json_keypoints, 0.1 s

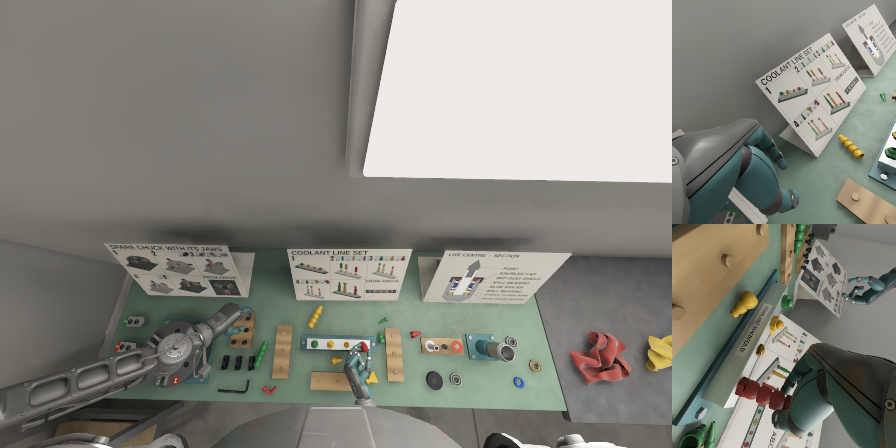R 91 -97 927, 80 -48 -35, 51 86 0, 12, tips 14 29 124, 15 67 125, 6 45 62, -10 43 55. L 188 293 1024, -10 -18 -98, -88 47 1, 18, tips 15 -24 124, 15 -70 125, 6 -44 74, -10 -40 66. Base. Head 0 69. Camera 216 0 1816, 36 0 -93, 0 -100 0
{"right": {"points": [-5.9, -39.8, 969.9, 82.3, -110.9, 927.4, 98.7, -83.3, 927.2], "thumb": [13.6, 29.0, 124.1], "index": [15.1, 67.3, 125.0], "middle": [6.3, 44.9, 62.4], "ring": [-10.0, 42.9, 55.3]}, "left": {"points": [200.1, 313.9, 1141.9, 171.1, 301.6, 1024.5, 204.6, 283.6, 1024.3], "thumb": [15.0, -23.6, 124.4], "index": [15.2, -69.7, 125.2], "middle": [6.3, -43.6, 73.9], "ring": [-9.8, -40.5, 66.0]}, "base": [0.0, 0.0, 0.000], "head": [-0.001, 1.199]}

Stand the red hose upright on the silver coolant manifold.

{"right": {"points": [-2.5, -42.2, 977.6, 80.6, -115.6, 927.4, 101.6, -80.2, 927.1], "thumb": [14.6, 21.3, 124.1], "index": [15.1, 71.3, 125.0], "middle": [6.3, 43.9, 68.4], "ring": [-10.0, 41.9, 60.3]}, "left": {"points": [200.0, 313.9, 1142.0, 171.1, 301.6, 1024.6, 204.6, 283.6, 1024.4], "thumb": [15.0, -23.5, 124.8], "index": [15.0, -70.0, 125.3], "middle": [6.3, -43.6, 74.0], "ring": [-9.8, -40.5, 66.1]}, "base": [0.0, 0.2, -0.001], "head": [-0.004, 1.197]}
